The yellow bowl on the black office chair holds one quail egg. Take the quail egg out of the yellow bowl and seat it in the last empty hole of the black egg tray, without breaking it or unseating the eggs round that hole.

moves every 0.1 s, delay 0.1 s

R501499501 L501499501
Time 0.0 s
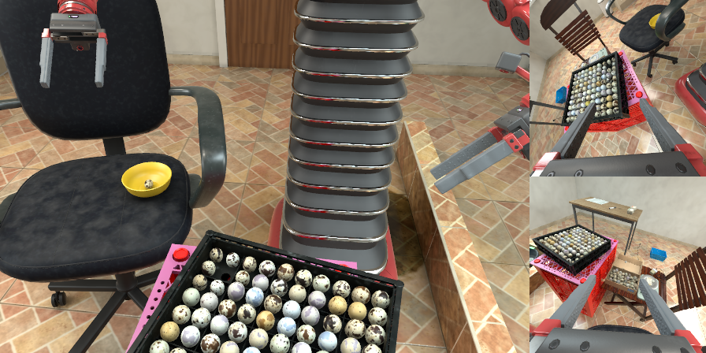C537 R412576418512551415402493482080e448541498 L560589364427568495531540586080e621549416

R500502507501500500500 L500499503501499501500
R498506516503501501500 L501501506504498502500
R497513528505502502500 L502502508507497504500
R496519538507502502460 L504502509509495505500
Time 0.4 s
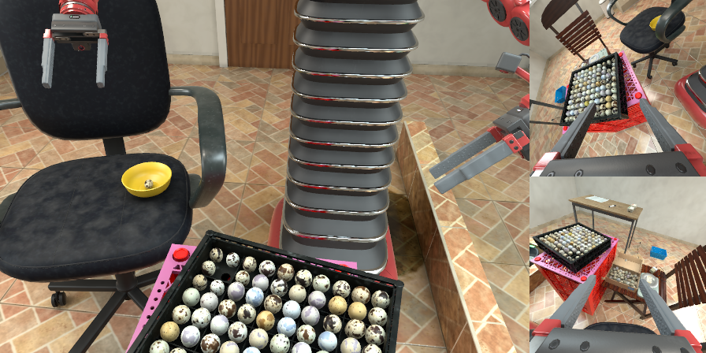C537 R411578421511553416402493483080e449541499 L560590365426567496529538588080e622549416

R496524548509503502460 L507499507511493506500
R496528556510503502470 L511496503512490506500
R497531561511503502500e510501522 L514492497511488506500e506502501
R499532562512503501500e510503520 L516489492509488506500e511499502
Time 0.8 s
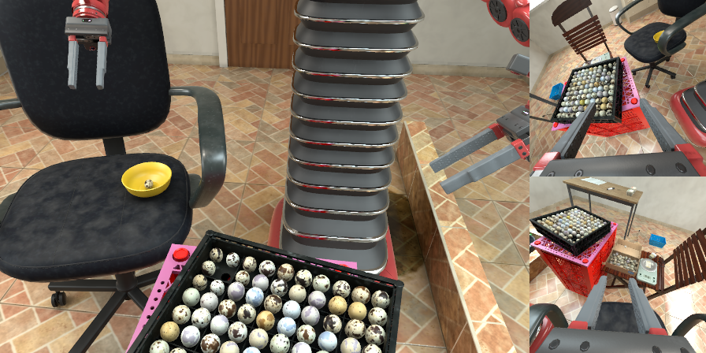C537 R409588440506563422401492486036e452540507 L563589367421561497517527595080e624551418

R500532563512503501500 L514486489507489505500
R501533564512502500500 L512486489505490504500
R503532564512502499500e505502515 L509489491e505498500
R505533563511502498500 L505494496501496502500e504499501
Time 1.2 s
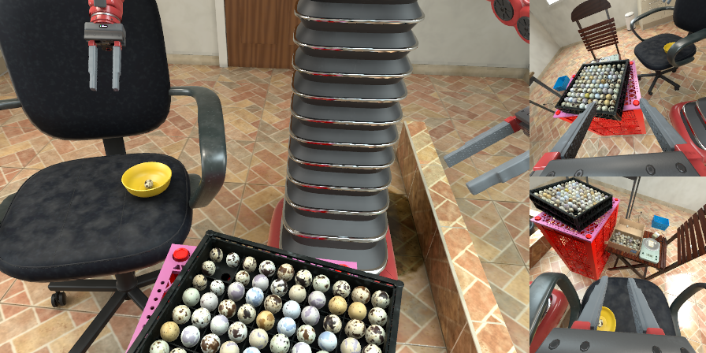C537 R409598459504572430401493488036e455541512 L567585363419558492505521598080e627550418

R507530559511502497500 L502497499500499501500
R507528554510502497500
R507523545508501497500
R506519535506501498500
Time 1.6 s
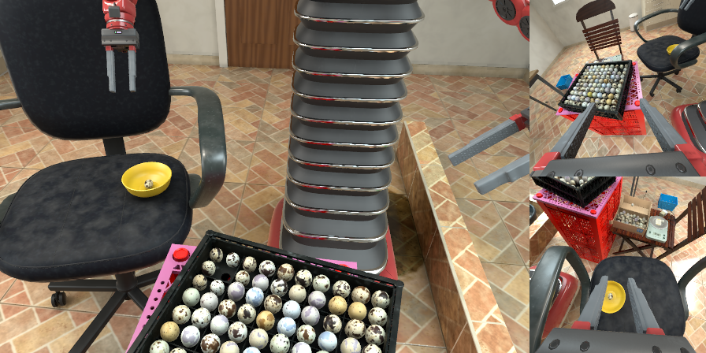C537 R411609479505579439401498490036e456541516 L568585362418557490503520598080e628550418

R505513524
R503506513503500499500
hold
R500499501
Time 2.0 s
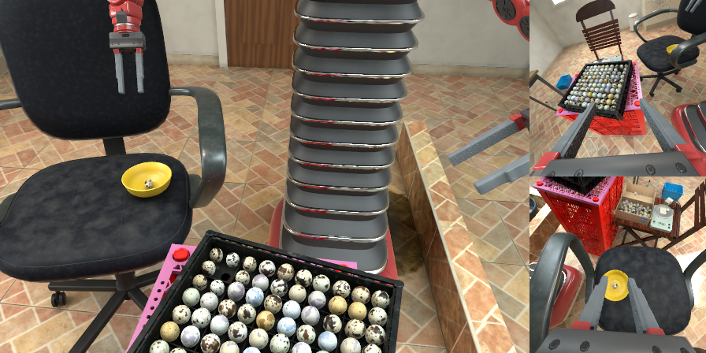C537 R413613487506581442400500490036e454541517 L568585362418557491503520598080e628550418

hold
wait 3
R500498502 L501498502
hold
hold
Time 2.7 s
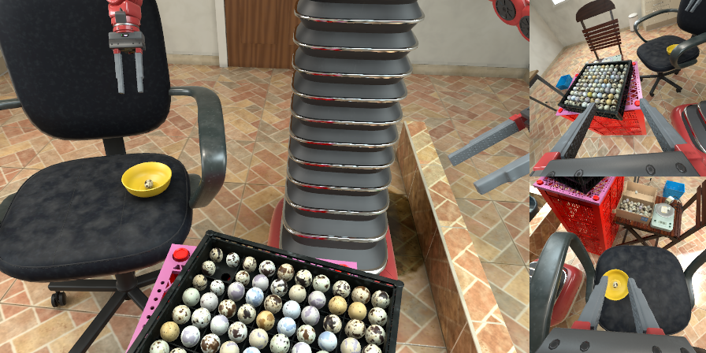C537 R413613487506582443401500490036e454540516 L568585362418557491503520598080e628550418

hold
hold
R501501501 L501501501
R501505501e502508502 L501505501e500507500
R501511501e502514502 L500511501e500513500
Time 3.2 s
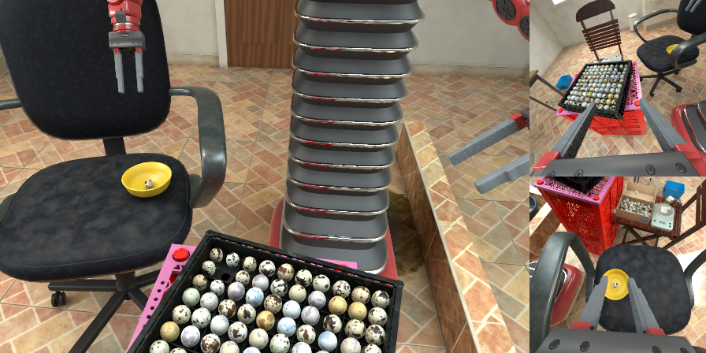C537 R413613487506582443401500490036e454540516 L568585363418557491503520598080e628550418

R500518500e502521502 L500518501e500521500
R500525500e500525499 L501525501e500525500
R500531501e499528498 L501531501e499528501
R500530501e499527497 L501530501e499527501
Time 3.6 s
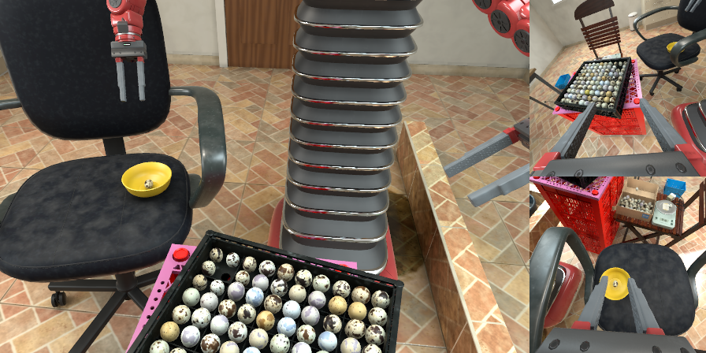C537 R412620487506582443401500490036e454547517 L568592363418557491503520598080e628556418

R500525501e500524499 L500525501e500525500
R500523501e501524500 L501523501e501524500
R501523501e501524500 L501524500e500525500
R501523501e501524500 L501524500e500525500
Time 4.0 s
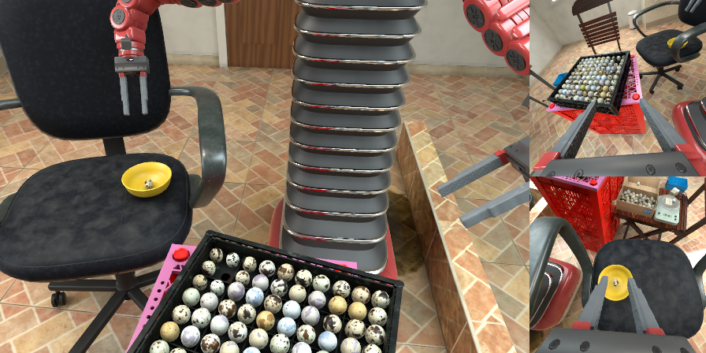C537 R412630487506582443401500490036e453556516 L568601363418557491503520598080e628565418

R500524501e501525500 L500524500e500525500
R500525501e500525500 L500524501e500525500
R500524501e500525500 L500524501e500524500
R500522501e501523500 L501522501e501524500
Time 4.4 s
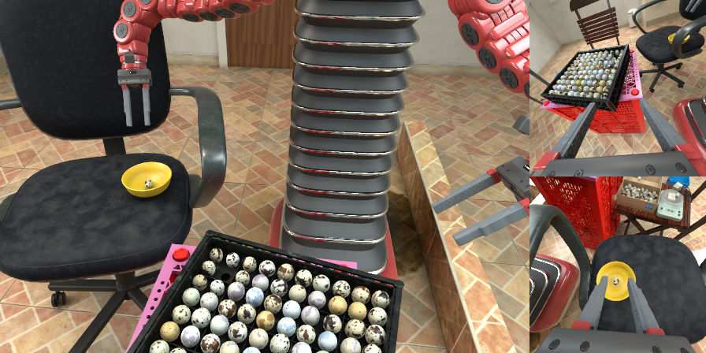C537 R412639487506582443401500490036e453565516 L568610363418557491503520598080e627573418

R500523500e501524500 L501523501e501525500
R501525500e501525500 L501525501e500526500
R501524500e501525500 L501524501e500525500
R500522501e501524501 L501522501e501524500
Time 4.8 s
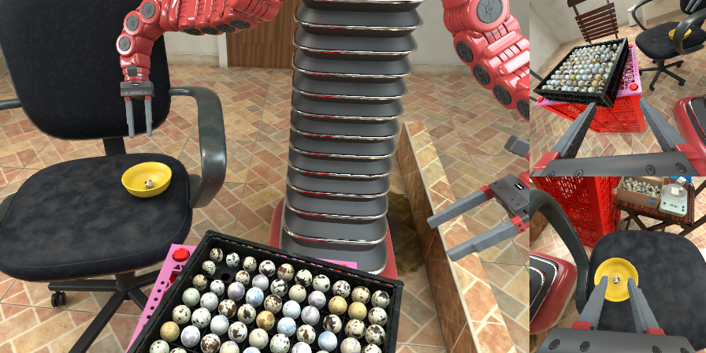C537 R413647487506582443401500490036e453573516 L568619363418557491503520598080e628582418

R500523501e501524500 L500523501e501524500
R500522501e501524501 L500522501e501524500
R501519501e502522502 L500519501e501523499
R500512501e502516503 L501512500e501517499
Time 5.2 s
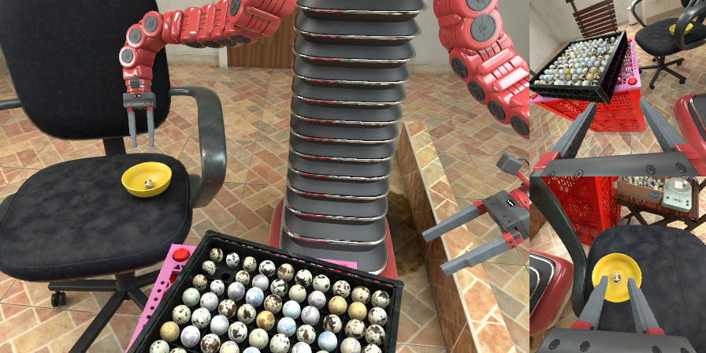C537 R412656487506582443401500490036e454582516 L568627363418557491503520598080e628590418

Re502508502 Le502509499
hold
hold
R501500500
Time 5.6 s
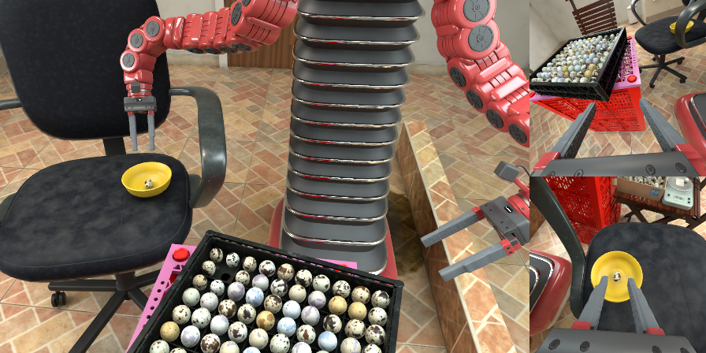C537 R412658487506582443401500490036e454586517 L568629363419557490503520598080e628595418

hold
hold
R501509498
R501518495
R501530491
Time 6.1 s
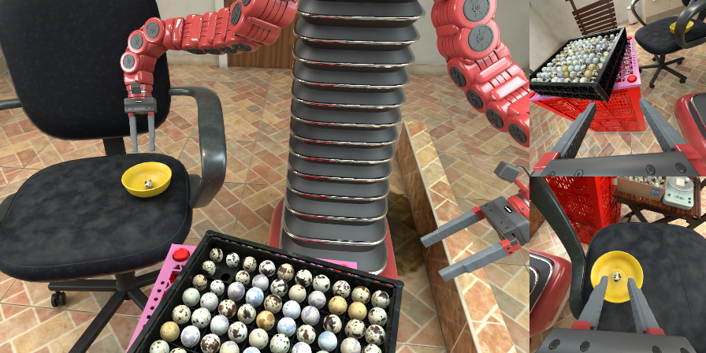C537 R413659487506582443401500490036e454586517 L568629363418557491503520598080e628595418

R500535490500499501500
R501539489
R503538490
R502533490
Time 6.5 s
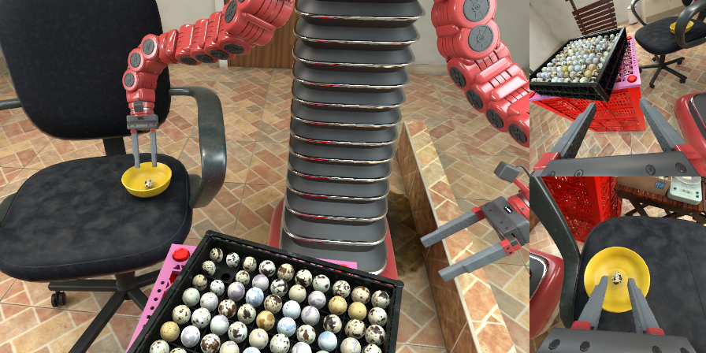C537 R413672483506581442401500489036e450591511 L568629363418557491503520598080e628595418

R502528492
R502522494
R500516496
R501510498
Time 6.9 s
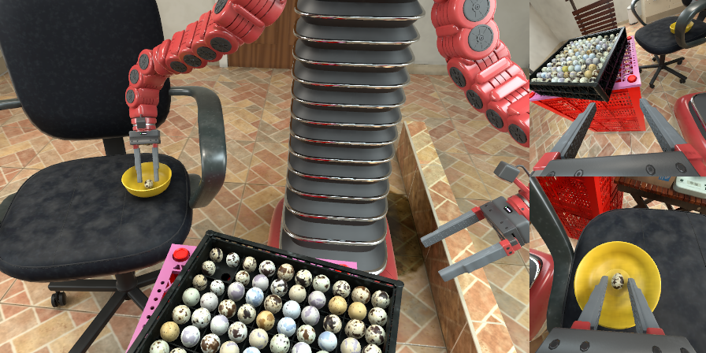C537 R413682479506582442401500489036e444594505 L568629363418557491503520598080e628595418

hold
hold
hold
R500499500500500500497
hold
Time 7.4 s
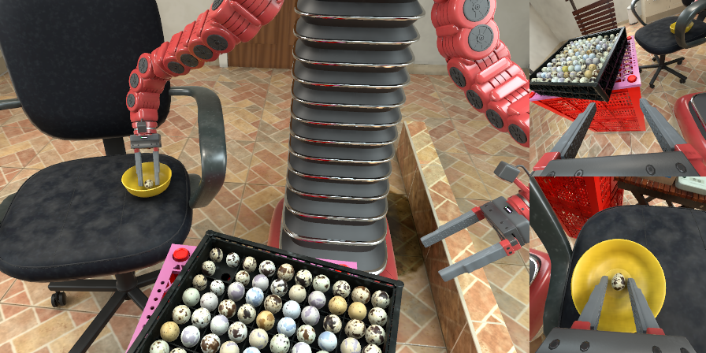C537 R413683479506582443401500489036e444595505 L568629363418557491503520598080e628595418

hold
R500498501500500500497
hold
R500499501500500500497
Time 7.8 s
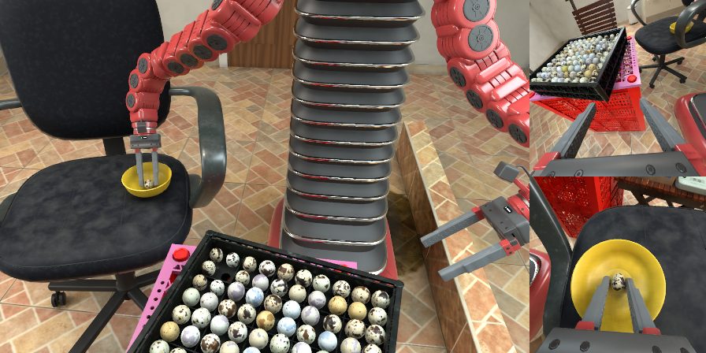C537 R413683479506582443401500489030e444595504 L568629363418557491503520598080e628595418

hold
R500499501500500500497
hold
R500499500500500500497
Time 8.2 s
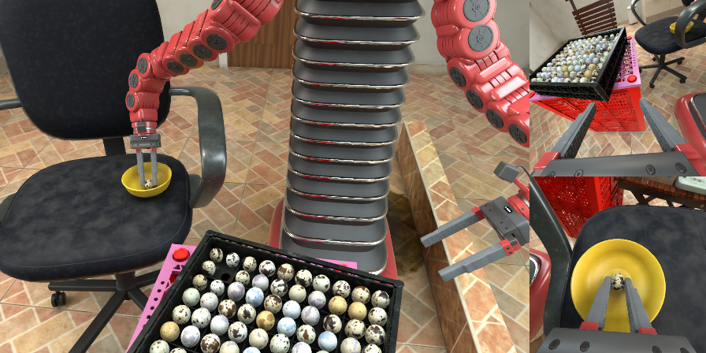C537 R413683479506582443401500489024e443594505 L568629363418557491503520598080e628595418

R501499500
hold
R501499501500500500496
R500499501500500500509
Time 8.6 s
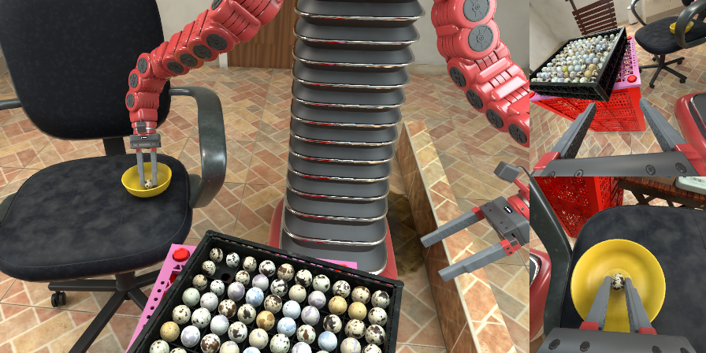C537 R413683479507582443401500489024e443594504 L568629363418557491503520598080e628595418

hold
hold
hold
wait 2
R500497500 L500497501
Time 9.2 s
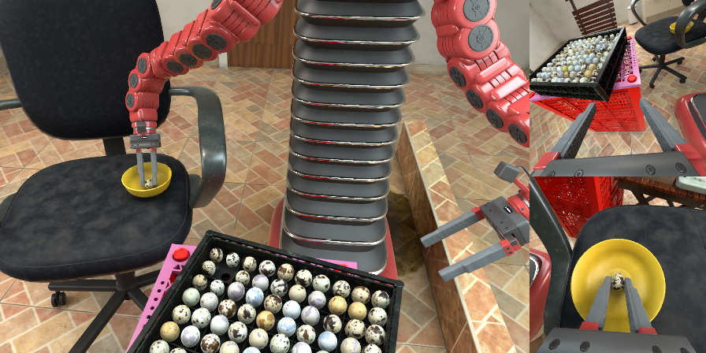C537 R413683479507582443401500489024e443594505 L568629363418557491503520598080e628595418

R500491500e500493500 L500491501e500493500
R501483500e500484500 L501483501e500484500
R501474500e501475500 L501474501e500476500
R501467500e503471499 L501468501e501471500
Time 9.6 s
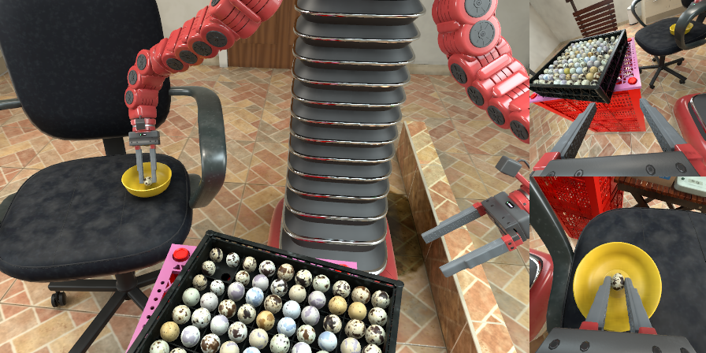C537 R413680479507582443401500489024e443592505 L568626363418557491503520598080e628593418

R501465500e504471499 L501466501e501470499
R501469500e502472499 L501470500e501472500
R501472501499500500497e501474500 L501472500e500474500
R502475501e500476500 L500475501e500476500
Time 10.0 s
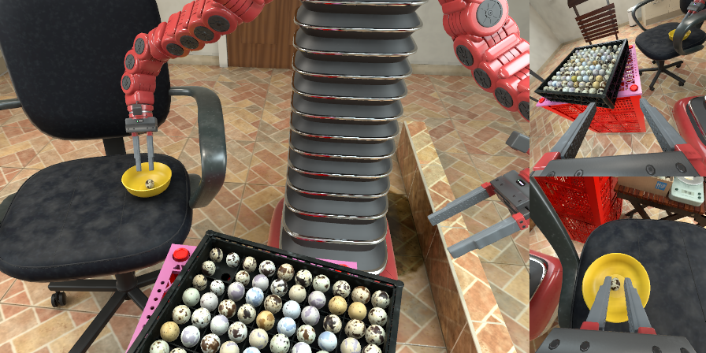C537 R413669479506582443401500489023e444582504 L568615363419557491503520598080e628583418

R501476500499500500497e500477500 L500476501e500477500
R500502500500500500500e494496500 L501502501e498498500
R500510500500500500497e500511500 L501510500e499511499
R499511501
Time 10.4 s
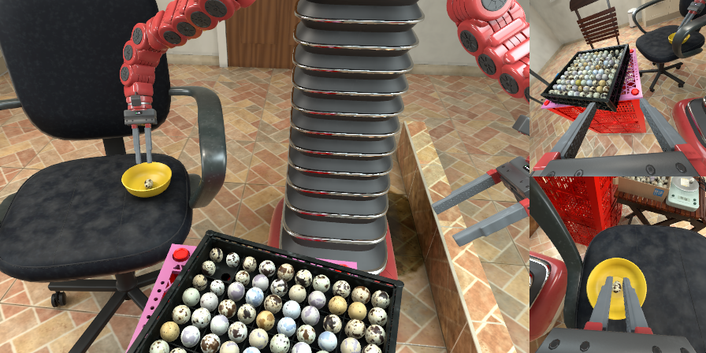C537 R414666479506581442401500489015e443577504 L568612363418557491503520598080e628578418

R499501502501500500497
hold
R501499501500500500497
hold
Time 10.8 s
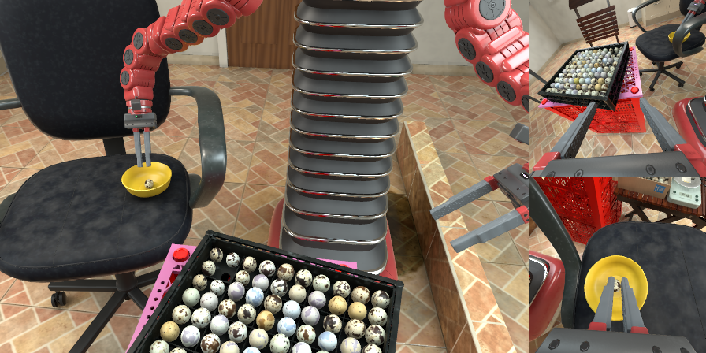C537 R413666479506582443401500489008e444579504 L568612363419557491503520598080e628579418

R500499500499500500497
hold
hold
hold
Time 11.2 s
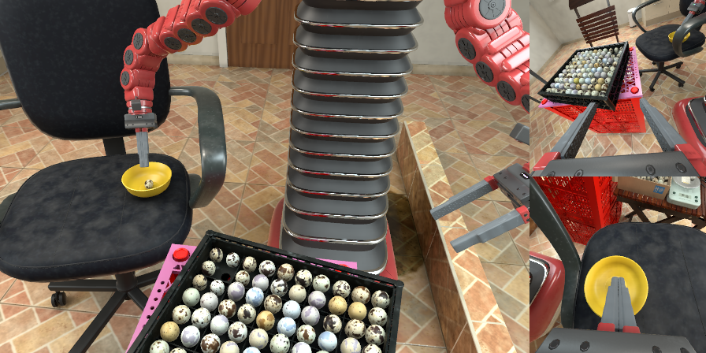C537 R413667479506582443401500489000e444579505 L568613363418557491503520598080e628579418

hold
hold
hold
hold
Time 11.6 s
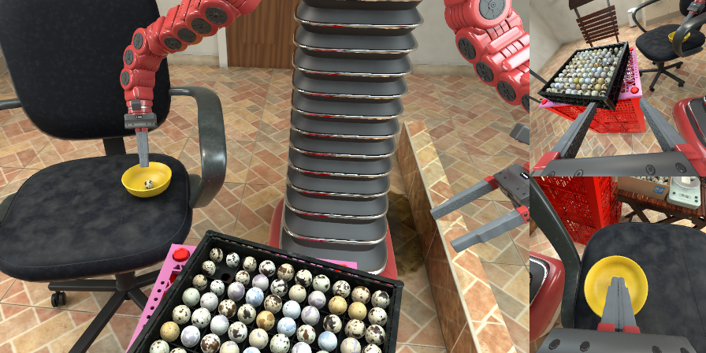C537 R413666479506582443401500489000e444579505 L568613363418557491503520598080e628579418

R501499501500500500536
hold
hold
hold
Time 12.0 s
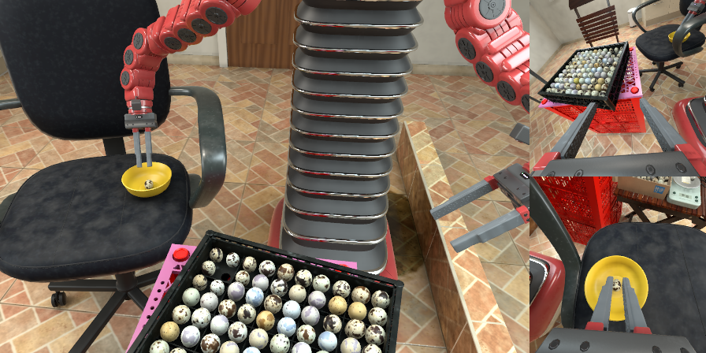C537 R413666479507582443401500489031e444579505 L568613363418557491503520598080e628579418

hold
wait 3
L501500501
R500504501e502506499 L501505501e500506500
R500512501e502514499 L501513501e500514500
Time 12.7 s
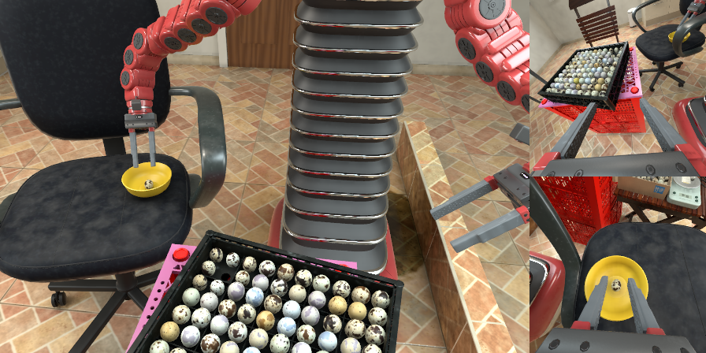C537 R413667479507582443401500489036e444579505 L568613363418557491503520598080e628579418

R500522501e501523499 L500522501e500523500
R500529500e499527499 L500528501e499528500
R500532500e497529500 L500531501e499530500
R500530501e498528500 L500530501e499529500
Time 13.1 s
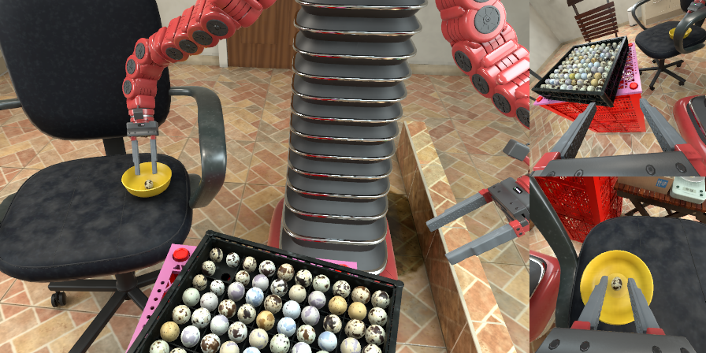C537 R413675479507582443401500489036e444585505 L568621363418557491503520598080e628586418

R500524501e502527499 L501524501e500527500
R500516501e505521499 L501516501e501520499
Re504512499 Le500511499
hold
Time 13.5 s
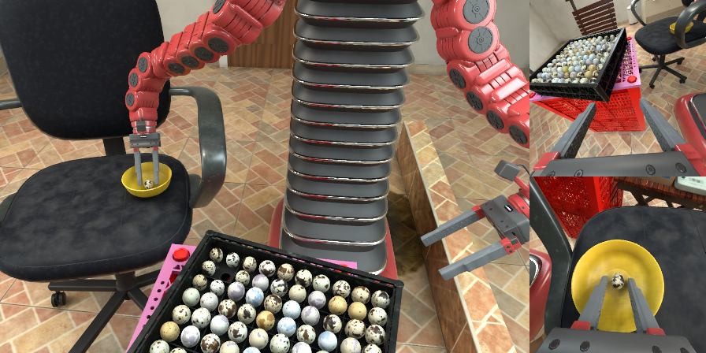C537 R413683479506582443401500489036e444595504 L568629363419557491503520598080e628595418

hold
R501500500500500500500
hold
R501499500
hold
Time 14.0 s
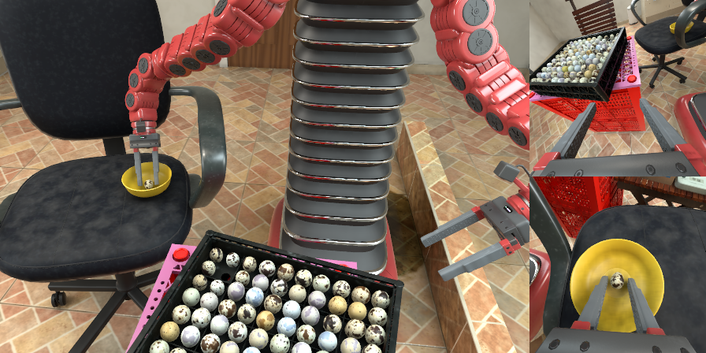C537 R413683479506582443401500489036e444596504 L568629363418557491503520598080e628596418

R502500499
hold
R502500499
hold
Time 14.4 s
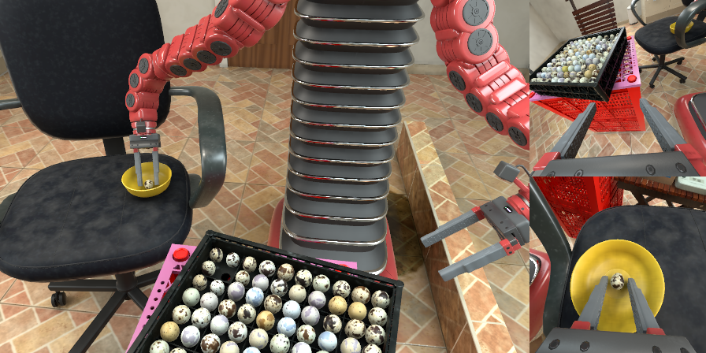C537 R413683479506582443401500489036e445596504 L568629363418557491503520598080e628596418

hold
R501499500500500500497
R501499500500500500496
hold
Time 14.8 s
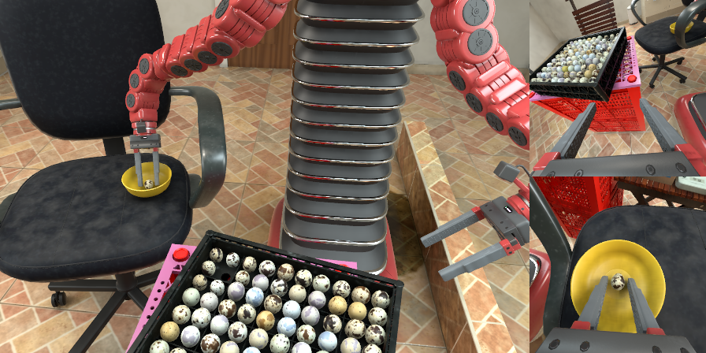C537 R413683479506582443401500489036e445596504 L568629363418557491503520598080e628596418

R501499501500500500497
hold
R500499501500500500497
hold
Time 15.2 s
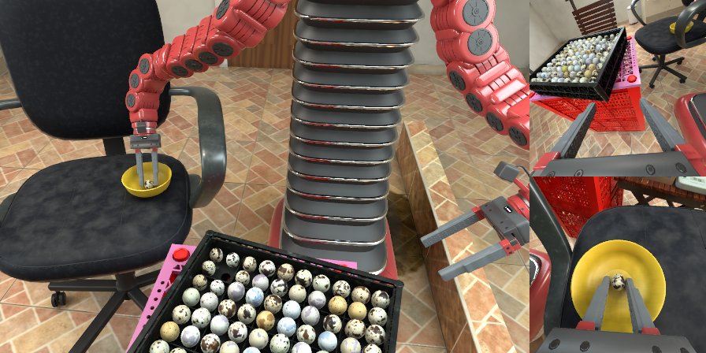C537 R414683479506582443401500489026e445596504 L568629363418557491503520598080e628596418

R500499500500500500497
hold
hold
hold
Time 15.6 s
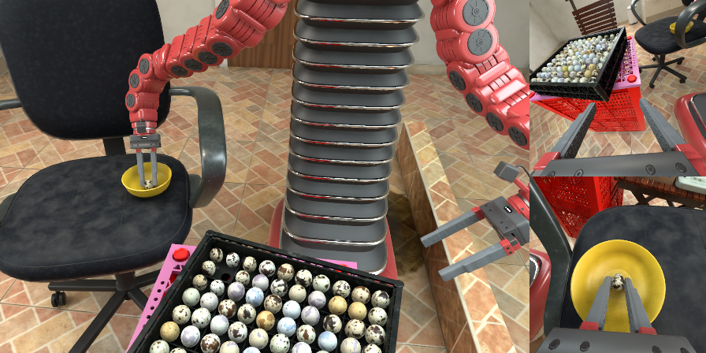C537 R413683479507582443401500489024e445596504 L568629363418557491503520598080e628596418

hold
R501498501e499498500 L500497501
R501492501e499492500 L500491501e500492500
R501483501e499483500 L500483500e500484500
R500474500e501477500 L501474500e500477499
R500467500e504473501 L501467501e501472499
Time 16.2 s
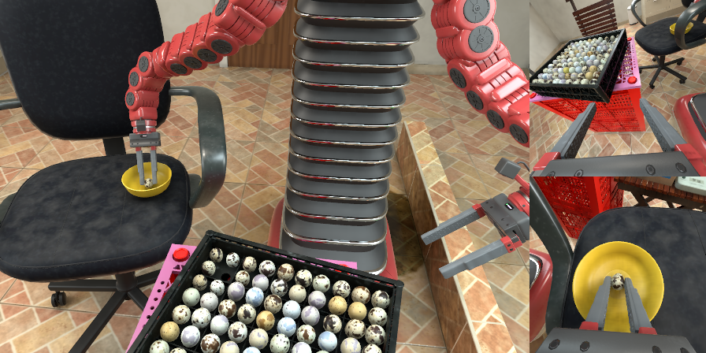C537 R413680479507582443401500489024e445592504 L568626363418557491503520598080e628592418

R501467501e504472501 L501467501e501471499
R501469501e503472501 L501469501e501472499
R500471501e500472500 L501472500e500473499
R499473500499500501500e499473499 L501473500e500473500
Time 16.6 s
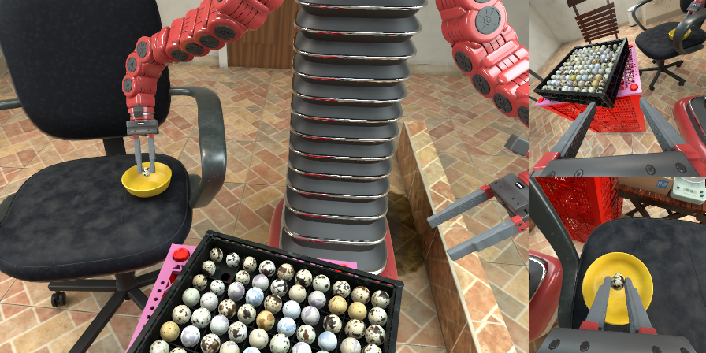C537 R414670479507582443401501489024e446584504 L568616363419557491503520598080e629584418

R499473500e499473499 L500473501e500474500
R500474500e499475499 L500475501e500475500
R501479500e497477499 L500480501e499478500
R501487500e496483499 L501488501e498484500
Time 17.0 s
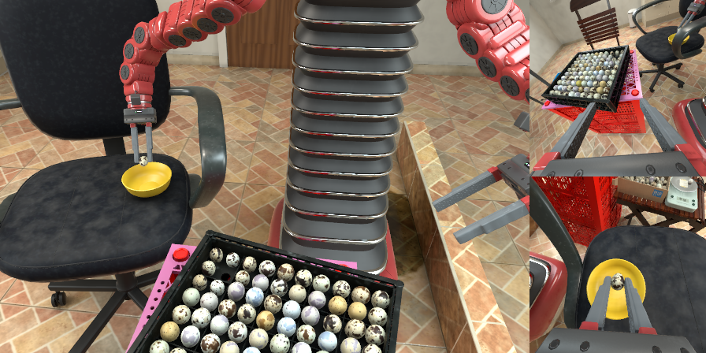C537 R413661479506582443401500489024e446575504 L568607363419557491503520598080e629575418

Re496491499
hold
hold
hold
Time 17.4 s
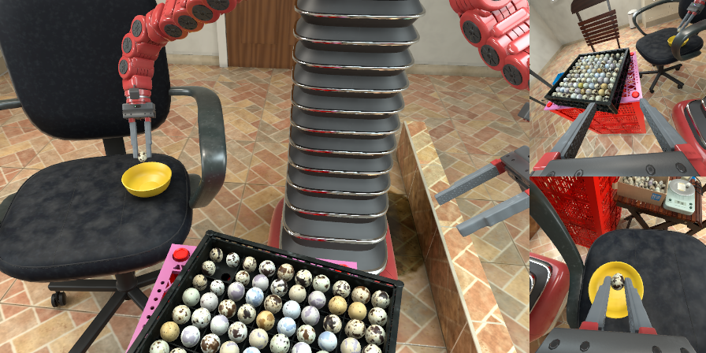C537 R413658479506582443401500489024e445571504 L568604363418557491503520598080e628571418

hold
R500492496501498501500
R498483491503496502500
R496472483505493503500
